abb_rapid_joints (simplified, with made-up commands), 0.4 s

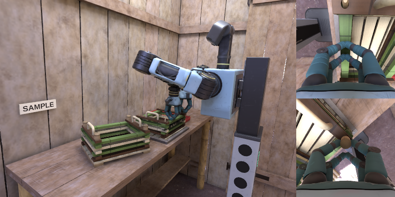R joints 101 44 -97 140 -84 85 51, 285 -102 139, 0 0 -100, -71 -70 0, 18, tips 19 -17 130, 19 17 130, -19 5 130, -19 -5 130. L joints 112 24 -110 128 -80 70 98, 301 35 117, 0 0 -100, 100 -1 0, 0, tips 19 4 129, 19 -5 129, -19 -5 129, -19 4 129. Torso joints 639. Base. Camera -173 1026 437, 54 -82 -19, -83 -56 4
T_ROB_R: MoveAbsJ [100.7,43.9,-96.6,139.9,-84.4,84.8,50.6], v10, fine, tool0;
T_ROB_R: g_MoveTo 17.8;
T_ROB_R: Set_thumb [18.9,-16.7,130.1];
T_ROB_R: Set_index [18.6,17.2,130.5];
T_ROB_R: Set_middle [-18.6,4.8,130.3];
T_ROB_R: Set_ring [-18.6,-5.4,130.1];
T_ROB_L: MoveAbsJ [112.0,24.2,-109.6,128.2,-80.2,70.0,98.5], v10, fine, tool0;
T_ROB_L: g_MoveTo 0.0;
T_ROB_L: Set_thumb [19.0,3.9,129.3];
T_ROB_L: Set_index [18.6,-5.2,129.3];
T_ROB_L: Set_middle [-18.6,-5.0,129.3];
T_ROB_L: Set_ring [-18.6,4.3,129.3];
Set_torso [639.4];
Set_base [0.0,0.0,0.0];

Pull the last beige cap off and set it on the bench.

T_ROB_R: MoveAbsJ [101.2,43.9,-95.8,139.6,-83.2,85.3,50.4], v10, fine, tool0;
T_ROB_R: g_MoveTo 3.3;
T_ROB_R: Set_thumb [18.9,-7.6,127.0];
T_ROB_R: Set_index [18.6,2.1,124.4];
T_ROB_R: Set_middle [-18.6,-9.2,123.3];
T_ROB_R: Set_ring [-18.6,8.8,123.0];
T_ROB_L: MoveAbsJ [111.2,23.9,-110.7,128.0,-81.4,69.2,98.7], v20, fine, tool0;
T_ROB_L: g_MoveTo 0.5;
T_ROB_L: Set_thumb [19.0,-19.7,115.0];
T_ROB_L: Set_index [18.6,30.0,103.0];
T_ROB_L: Set_middle [-18.6,30.2,103.0];
T_ROB_L: Set_ring [-18.6,-30.5,103.0];
Set_torso [638.5];
